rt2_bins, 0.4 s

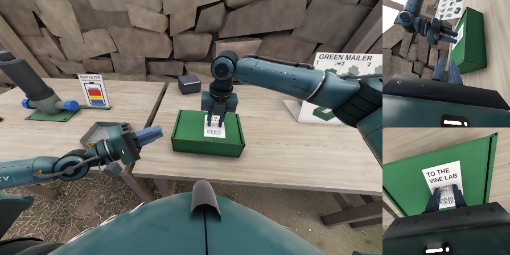R 465 -56 874, 1 0 -100, -3 -100 0, 30. L 366 129 917, 61 -79 -5, -8 1 -100, 14. Base. Head 4 45. Camera 109 6 1206, 70 5 -71, 8 -100 0

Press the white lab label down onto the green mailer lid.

0 128 128 139 128 128 128 184 128 132 128 129 127 128 223 128 128 128 128 128
